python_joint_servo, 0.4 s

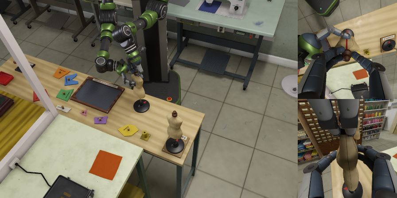R joints 2 23 58 83 -90 -2, 688 -26 240, 65 74 -17, 75 -66 -1, 42, tips 0 -31 145, 12 28 146, -12 28 146. L joints -28 45 63 -37 -93 -116, 691 -23 305, -1 0 -100, 72 69 -1, 17, tips 0 18 145, 12 -15 146, -12 -17 146. Torso joints 816. Base. Camera 1709 183 1338, -62 -10 -78, -5 100 -8
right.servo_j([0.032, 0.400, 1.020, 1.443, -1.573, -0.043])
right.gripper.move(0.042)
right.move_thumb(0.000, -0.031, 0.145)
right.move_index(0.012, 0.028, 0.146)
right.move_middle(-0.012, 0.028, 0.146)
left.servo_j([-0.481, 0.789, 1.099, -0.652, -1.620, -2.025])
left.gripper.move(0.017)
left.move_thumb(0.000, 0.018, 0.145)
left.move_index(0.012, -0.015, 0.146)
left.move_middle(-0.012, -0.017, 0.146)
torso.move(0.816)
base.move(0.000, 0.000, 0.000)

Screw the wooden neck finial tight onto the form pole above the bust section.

right.servo_j([0.032, 0.401, 1.016, 1.442, -1.573, -0.045])
right.gripper.move(0.028)
right.move_thumb(0.000, 0.003, 0.131)
right.move_index(0.012, 0.001, 0.137)
right.move_middle(-0.012, 0.002, 0.137)
left.servo_j([-0.419, 0.668, 1.320, -0.267, -1.339, -2.763])
left.gripper.move(0.000)
left.move_thumb(0.000, -0.010, 0.129)
left.move_index(0.012, 0.008, 0.136)
left.move_middle(-0.012, 0.008, 0.136)
